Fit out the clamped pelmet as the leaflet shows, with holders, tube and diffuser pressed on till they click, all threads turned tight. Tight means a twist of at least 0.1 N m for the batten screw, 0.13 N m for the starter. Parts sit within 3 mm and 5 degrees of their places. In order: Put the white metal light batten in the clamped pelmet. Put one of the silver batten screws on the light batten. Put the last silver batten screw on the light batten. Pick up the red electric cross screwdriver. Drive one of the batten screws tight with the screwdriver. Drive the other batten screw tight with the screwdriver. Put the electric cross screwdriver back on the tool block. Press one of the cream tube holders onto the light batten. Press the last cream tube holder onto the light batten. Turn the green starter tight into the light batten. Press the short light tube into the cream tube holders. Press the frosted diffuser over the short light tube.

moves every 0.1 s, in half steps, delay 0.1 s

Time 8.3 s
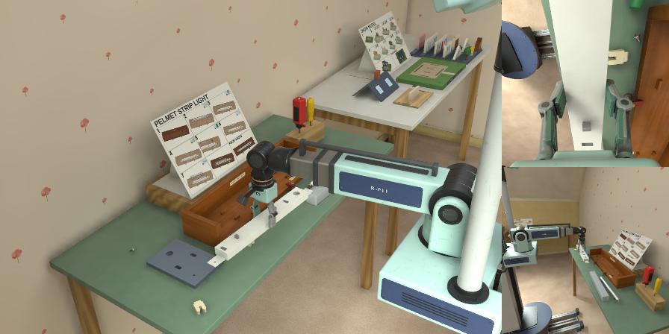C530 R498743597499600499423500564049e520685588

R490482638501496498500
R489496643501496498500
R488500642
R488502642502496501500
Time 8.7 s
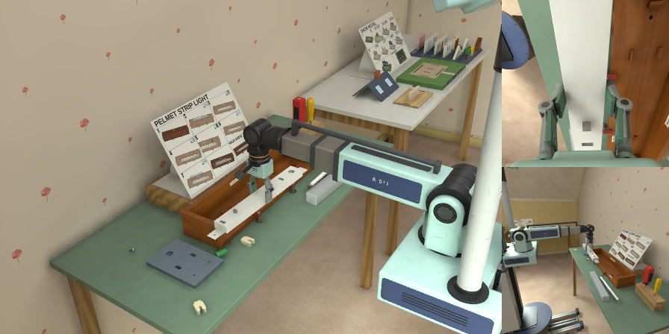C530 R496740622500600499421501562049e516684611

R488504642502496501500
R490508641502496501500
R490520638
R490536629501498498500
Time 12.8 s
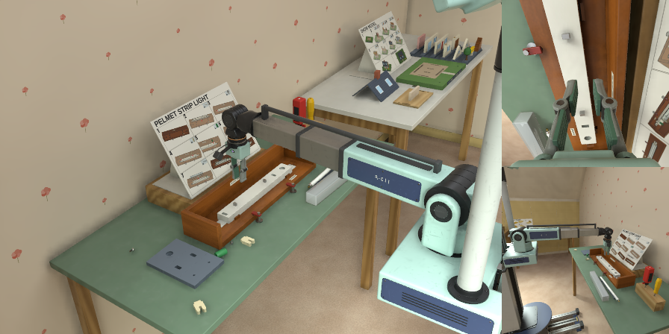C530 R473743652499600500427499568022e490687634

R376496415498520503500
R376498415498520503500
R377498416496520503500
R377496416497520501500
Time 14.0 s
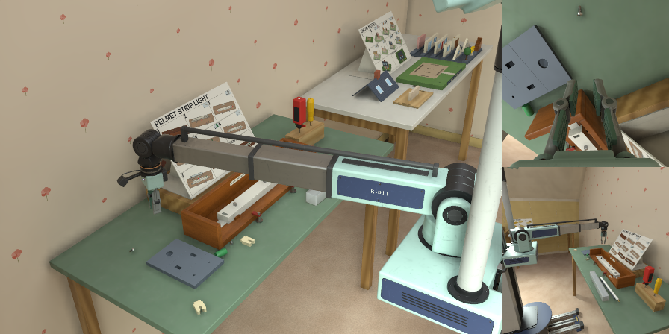C530 R406743606496600499456499590022e429687597

R429570451497510501500
R460584473499508502500
R482576488499506502500
R497550496
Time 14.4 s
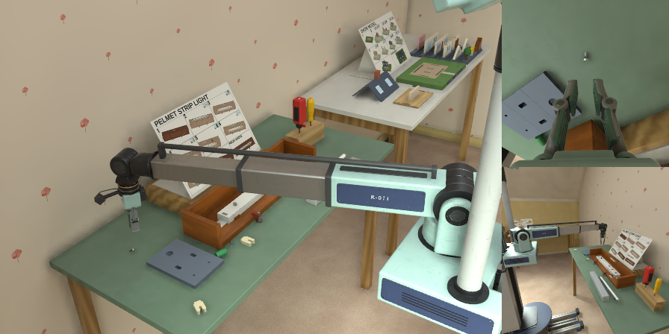C530 R393755598495600498462500593022e420698591

R500522500
hold
hold
R498530503
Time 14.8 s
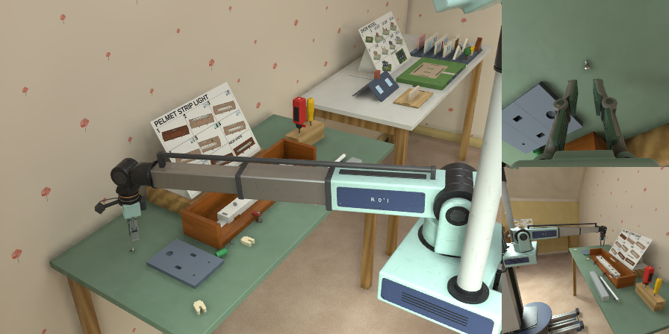C530 R393759598495600498463500593022e420701591

R497558505
R495572504
R496560503501500503500
R500538500
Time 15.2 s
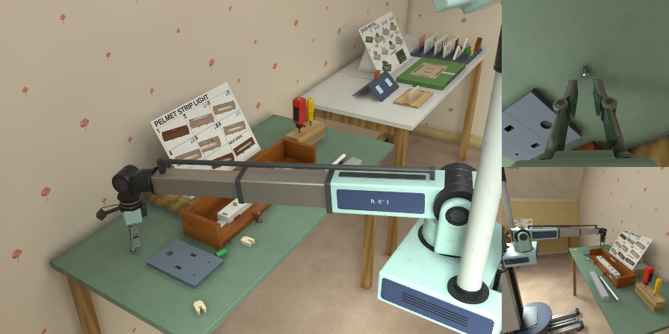C530 R393769598495600498463500593022e420710592

hold
hold
hold
R500500500500500500486
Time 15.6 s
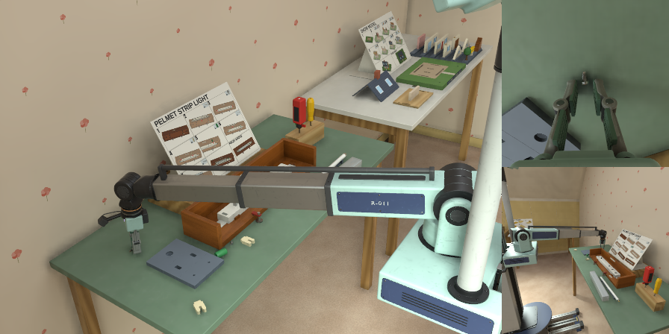C530 R393772598494600498463500593022e420712592

hold
hold
hold
hold
hold
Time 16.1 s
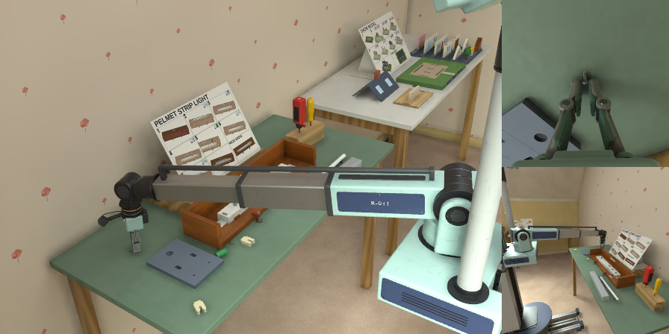C530 R393772598494600498463500593010e420712592

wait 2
R500466500503496502500
R507430504509488505500
R535402510518472512500
R567400519529456518500
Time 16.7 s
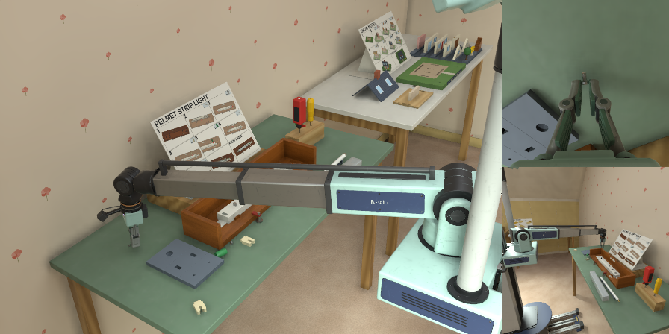C530 R395762599490600502457494590010e424704590

R596414528540442522500
R612430533550434521500
R616444535557432518500
R614452534560434515500
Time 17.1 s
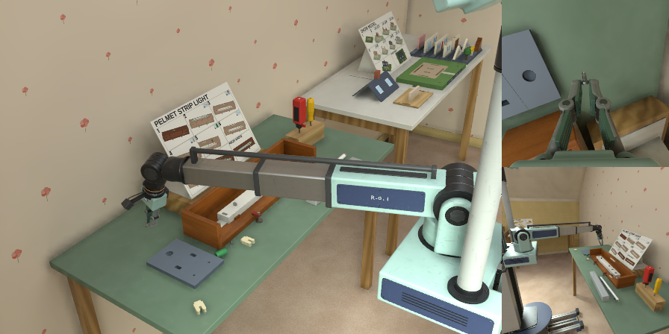C530 R413748605473593523429465561010e452694584

R610458533563438510500
R608460532567440507500
R606460531570442502500
R609460531573446500500
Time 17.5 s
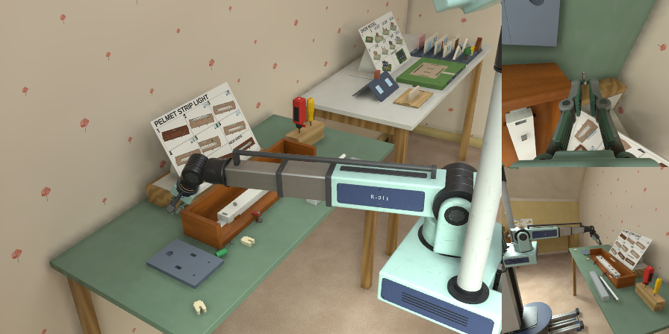C530 R433741611455578544417445512010e482695577

R611466532576450494500
R613480531577456493500
R601512529574464491500
R583544523568470489500
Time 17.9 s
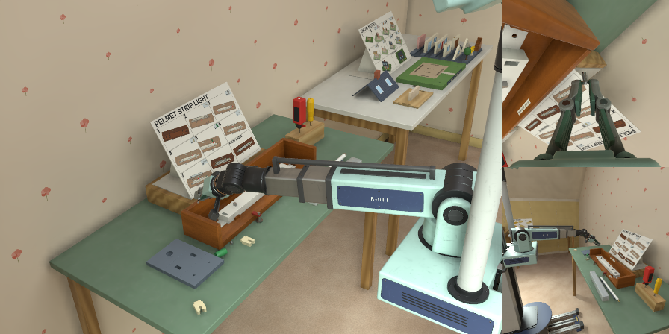C530 R453737617442555561419455463010e509703573

R559568517560476490500
R535584510551482490500
R514590503543486492500
R503588499533490493500
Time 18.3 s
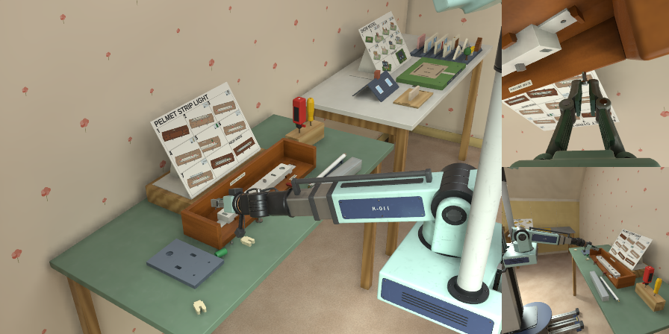C530 R461751619437536569423477441010e519723571

R499578497521494496500
R500552500511498497500
R500526500
hold
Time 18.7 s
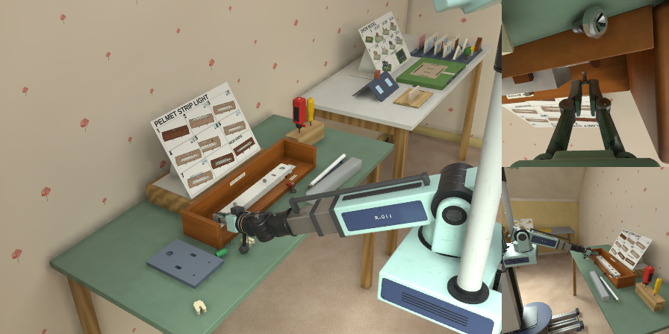C530 R461762619435530570424484437010e519735570

hold
hold
R499502502502498497500
R501504503508496490500
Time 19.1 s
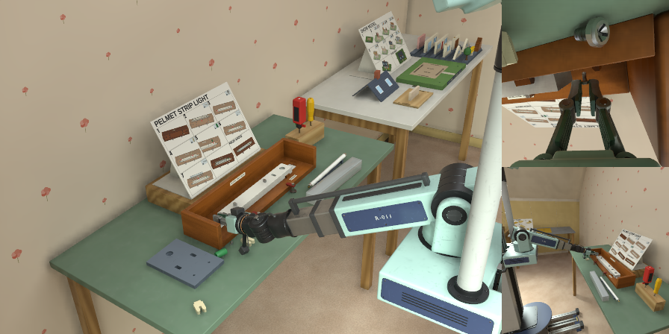C530 R461762619435531570424485437010e519735570

R501508503510494487500
R499512502
R500512500
R500512500
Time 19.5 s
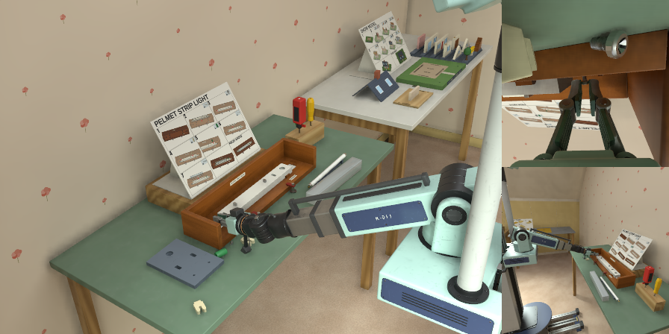C530 R461764619435531570425492434010e519736570

R500510500
hold
R500500500
hold
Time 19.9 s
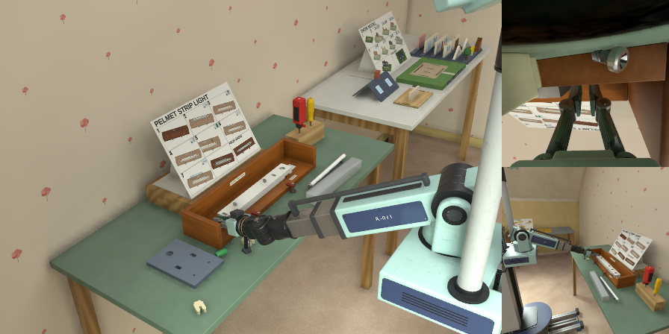C530 R461764619435531570425492434010e519737570

hold
hold
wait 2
R500490500
R500482500
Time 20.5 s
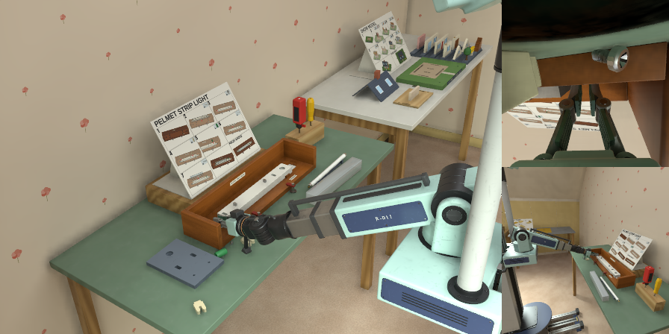C530 R461764619435531570425492434010e519736570

R500484500
hold
R500498500
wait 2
R500502500499500502500
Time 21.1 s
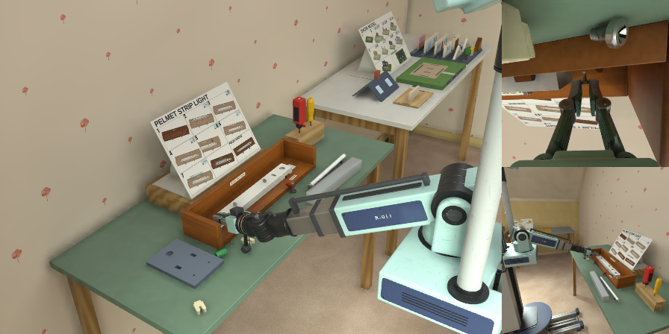C530 R461762619435531570425492434010e519734570

R498504499500502504500
R497506501500502504500
R497510501
R500512500
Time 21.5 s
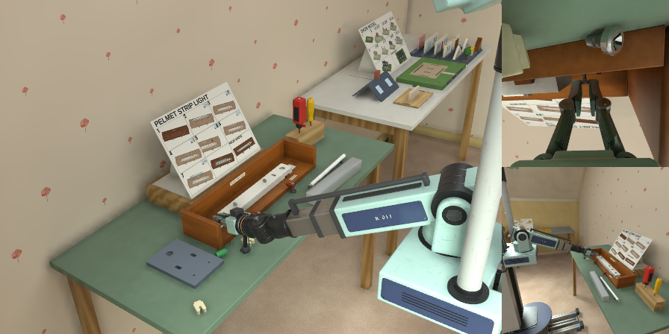C530 R461763619435530570425490435010e518736570

R500512500
R500510500
hold
hold
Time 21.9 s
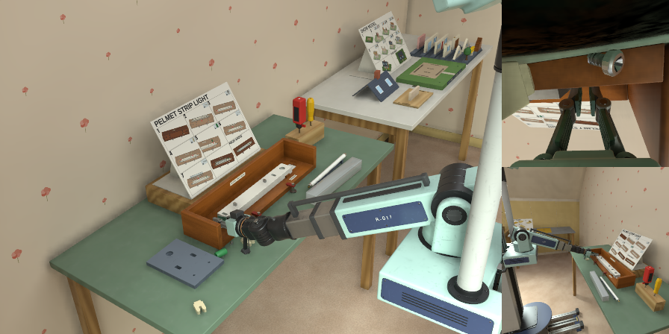C530 R461765619435530570425490435010e518737570

hold
R500500500500500500506
hold
hold
hold
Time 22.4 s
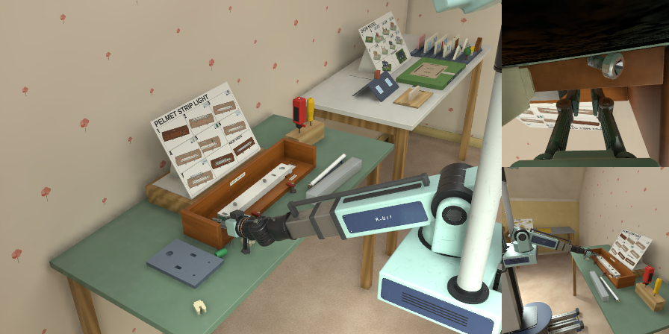C530 R461765619435530570425490435016e518737570

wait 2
R511472483
R522448469495502502500
R524446465473510512500
R518468471446520523500
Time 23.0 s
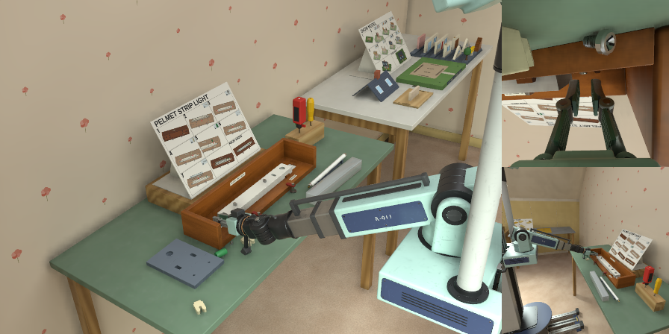C530 R463759616436531570424488436016e521730567

R511486481429528529500
R508494482422534530500
R509496484422540530500
R507498483423544528512
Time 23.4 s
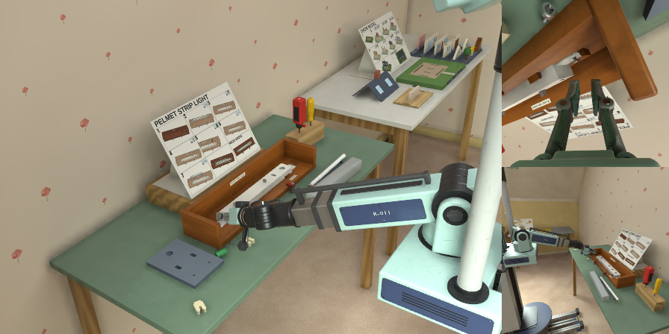C530 R465756612441549564420452463016e521719567

R506498485425548525500
R506498485427550521500
R506498485429554520500
R508498486431558517500
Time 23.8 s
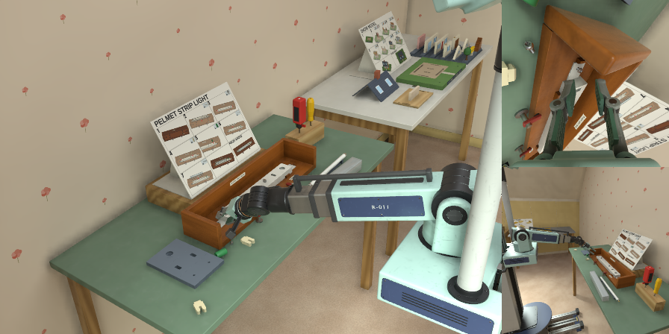C530 R467756609450569553426434515028e517710571

R507498488435564514500
R507498488437566511500
R505498487439568507500
R508498486443570505500
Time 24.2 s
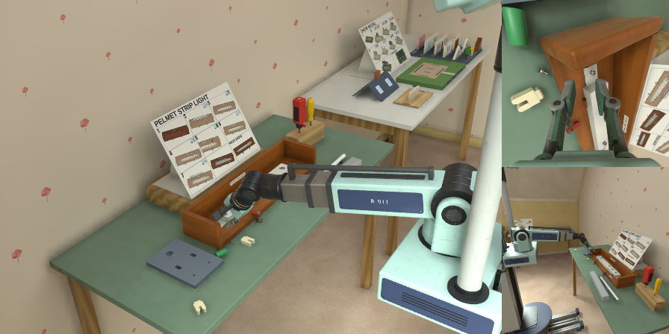C530 R468755607461584539448445566028e512703576

R508498486444574501500
R508498486448576499500
R508498486451578493500
R509500484455578491500
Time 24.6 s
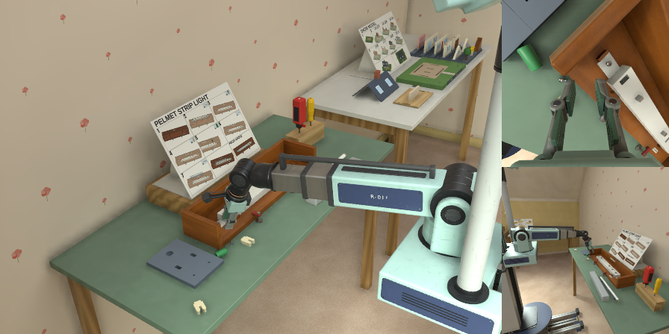C530 R469755604475594523488474596028e505699582

R510502483457580487500
R510506483460578485500
R508518486469568483500
R506530490478552486500
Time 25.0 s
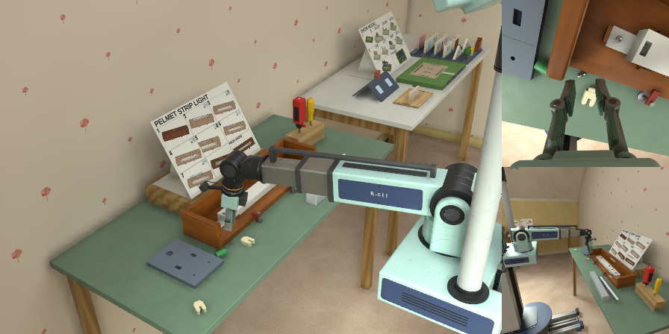C530 R471755601490599506535498594028e498698588

R504526493487530490500
hold
R500502500498504499500
R500500500
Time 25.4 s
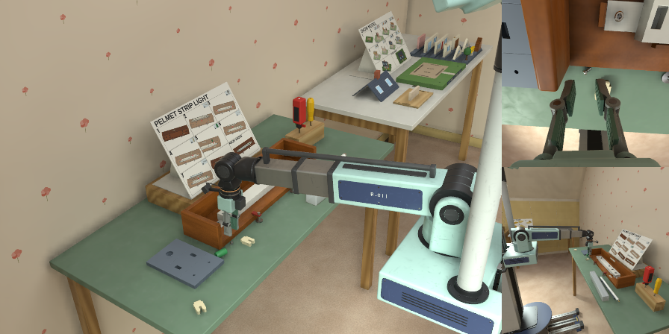C530 R472759600496600499551503586028e496700589

hold
R500504500
R503518502500496500500
R505534503500494500500
R505544503500490500500
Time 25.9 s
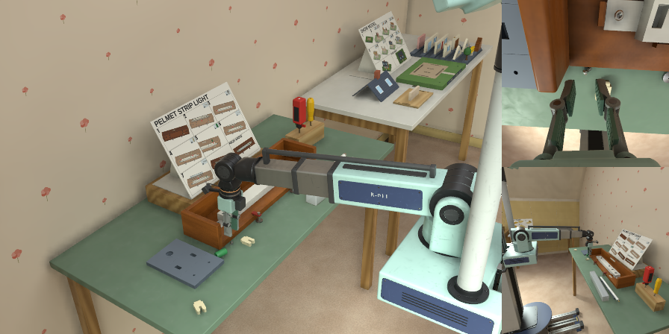C530 R472761600496600499551503586028e497703590

R502546501502490501500
R500546500502490501500
R500542500500492500500
R500528500500494500500
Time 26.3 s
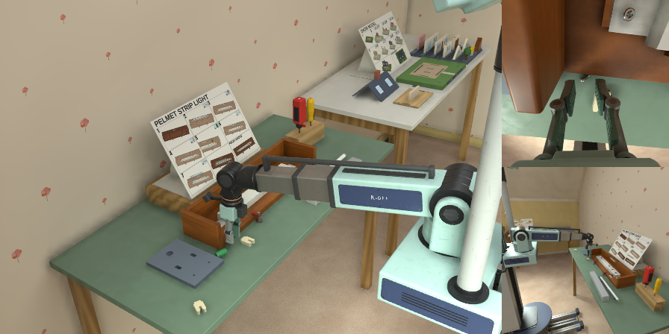C530 R473770601496600499545502589028e497710590

hold
hold
hold
R500500500500500500484
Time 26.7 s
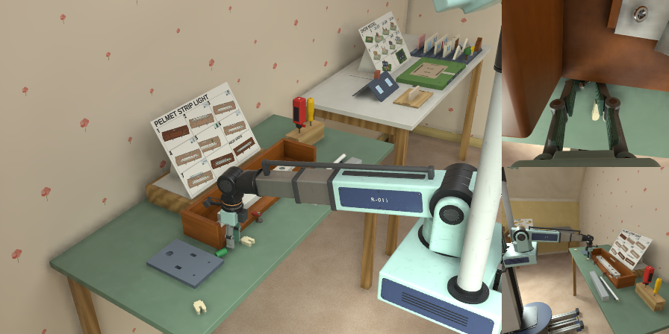C530 R472772601496600499544502590028e497711590

hold
hold
hold
hold
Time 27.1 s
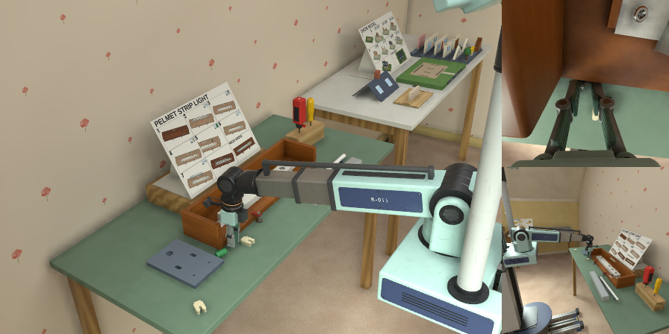C530 R472772601496600499544502590017e497711590

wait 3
R506474494499504502500
R512450482497512501500
R531446456492530502500
R545466436487544502500
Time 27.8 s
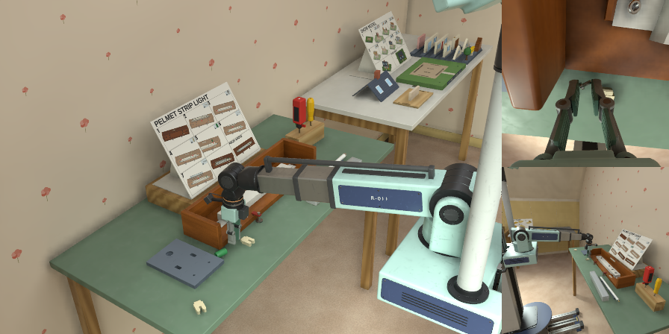C530 R475765597495600498550504586017e500705587

R547500437486548501500
R536530451487540502500
R519544474491526500500
R507542488496512500500
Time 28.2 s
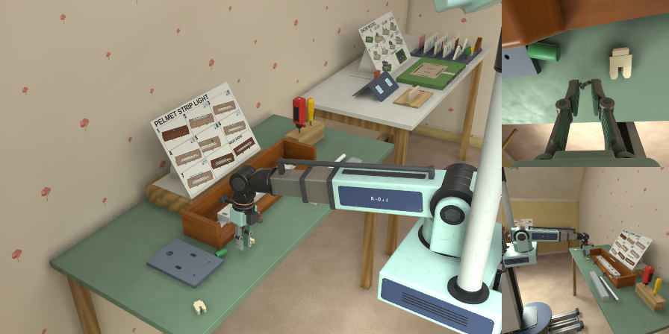C530 R482768588492599492570511570017e508708582

R502528497
R500514500
hold
hold
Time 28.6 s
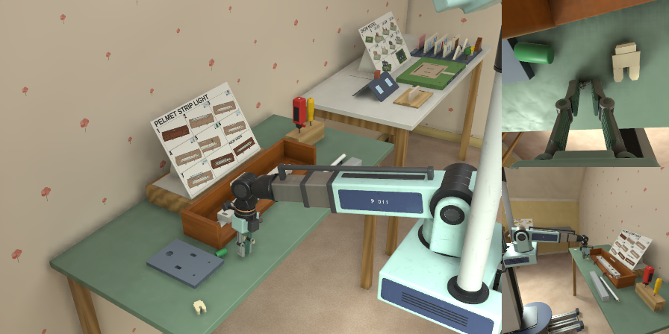C530 R482772587493599491571511569017e508711582

R500500500500500500511
hold
hold
hold
hold
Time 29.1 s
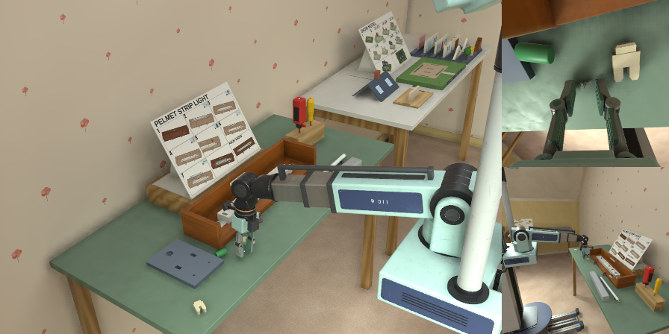C530 R482772587492599492571511569028e508711582

hold
R498480499501514498500
R498460499500532496494
R495452497502554492500
R496460495504572489500
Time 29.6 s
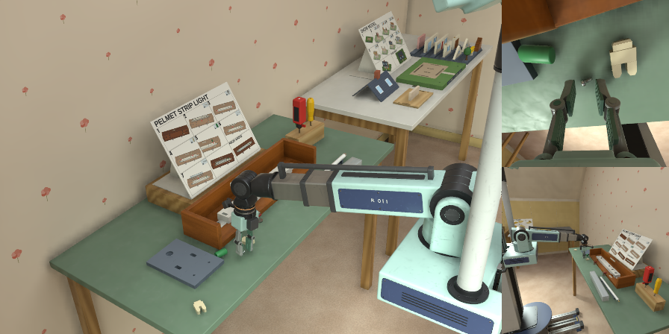C530 R482767587493600493579510560027e507706581

R492470493506584490500
R494474494506588490500
R491476495508588490500
R490476494508588493500
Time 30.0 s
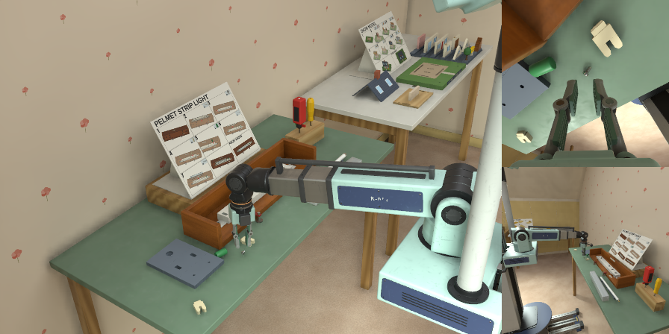C530 R481762586498600498599502513022e504701577

R490486492510586494500
R492496493509582496500
R496502495506556497500
R497502498
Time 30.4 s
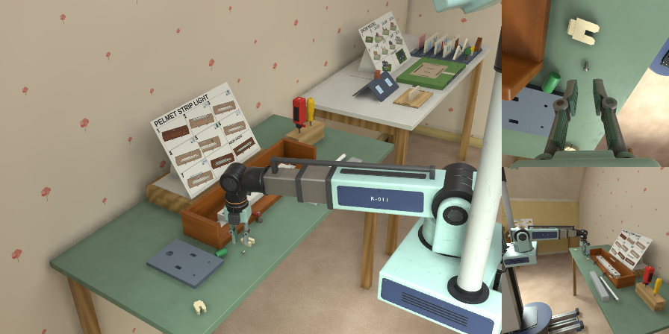C530 R479759585502600504593500462022e500700574

hold
R500500500500502500500
hold
hold
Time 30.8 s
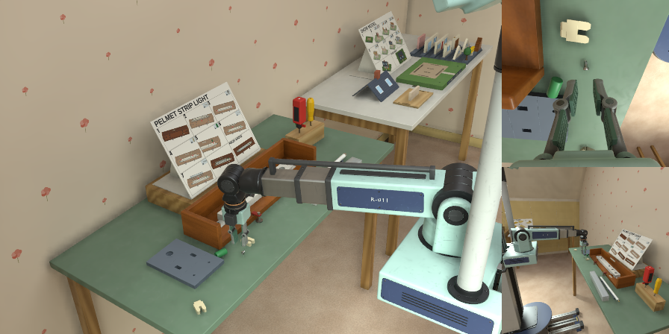C530 R479759585503600505590500455022e500700573

R504530500500488500500
R507556499502476501500
R507568499502472501500
R503558499500476500500
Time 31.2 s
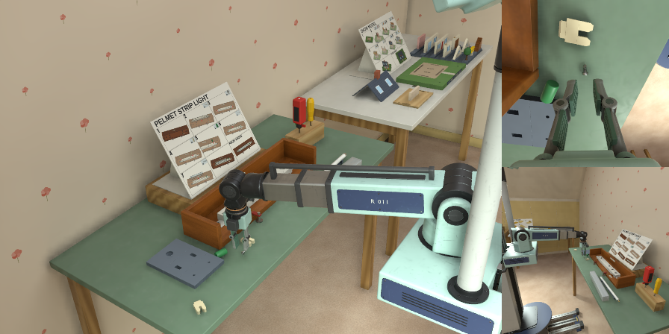C530 R480767585502600506594500466022e501707573

R500536500500486500500
R500518500
hold
hold
